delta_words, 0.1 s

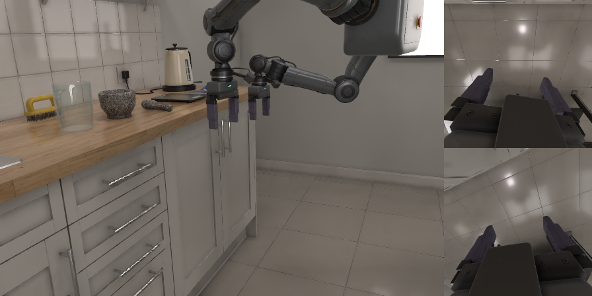R 143 313 1570, 0 100 0, 59 0 81, 94. L -4 243 1139, 0 100 0, 59 0 81, 94. Base. Camera 1004, -1 28 96, 100 4 0

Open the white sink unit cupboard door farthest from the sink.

R down 8 L left 1 down 8 away 1 tipaway 0 B500500500
